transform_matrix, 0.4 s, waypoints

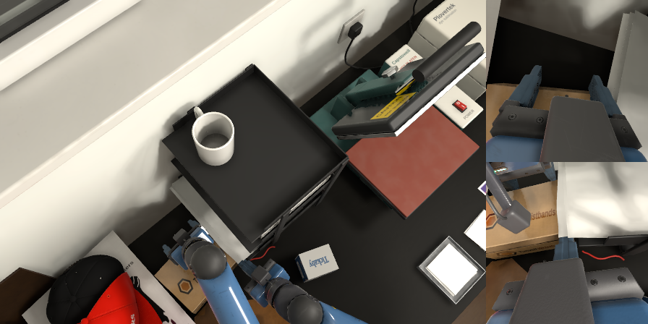R 657 14 796, 80 9 -59, 11 -99 0, 0. L 814 93 789, 56 4 -83, 9 -100 2, 80. Camera 555 106 1891, 26 -23 -94, -66 -76 0
right matrix: 0.588 0.115 0.801 0.657 0.069 -0.993 0.092 0.014 0.806 0.001 -0.591 0.796; gripper: 0.000
left matrix: 0.825 0.090 0.557 0.814 0.083 -0.996 0.038 0.093 0.559 0.015 -0.829 0.789; gripper: 0.080

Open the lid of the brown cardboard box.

right matrix: 0.578 0.115 0.808 0.658 0.068 -0.993 0.093 0.025 0.814 0.001 -0.582 0.797
left matrix: 0.836 0.048 0.547 0.813 0.039 -0.999 0.027 0.092 0.547 -0.001 -0.837 0.784
